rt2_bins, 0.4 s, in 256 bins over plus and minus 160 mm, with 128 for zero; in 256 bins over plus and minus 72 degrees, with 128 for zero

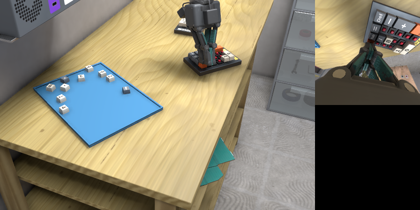R 626 -532 56, -22 27 -94, -77 -64 0, 0. Camera 554 317 539, 19 -77 -61, -97 -25 1

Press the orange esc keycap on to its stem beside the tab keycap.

0 130 127 143 128 128 128 254
